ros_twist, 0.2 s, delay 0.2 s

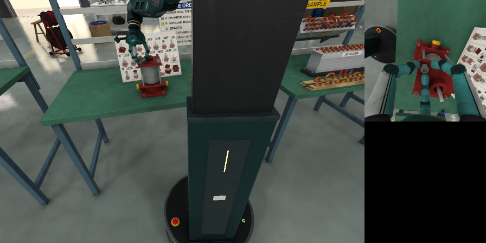R 440 363 992, 3 2 -100, 100 -8 3, 28, tips 0 -22 152, 20 11 152, -19 11 152. Base. Camera -538 124 1328, 79 2 -62, 0 -100 -3

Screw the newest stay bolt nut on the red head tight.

twist: {linear: {x: 0.000, y: 0.000, z: 0.000}, angular: {x: 0.00, y: 0.00, z: 0.00}}
gripper: {position: 0.028}
thumb: {thumb_x: 0.000, thumb_y: 0.000, thumb_z: 0.000}
index: {index_x: 0.000, index_y: 0.000, index_z: 0.000}
middle: {middle_x: 0.000, middle_y: 0.000, middle_z: 0.000}
cmd_vel: {linear: {x: 0.000, y: 0.000}, angular: {z: 0.00}}
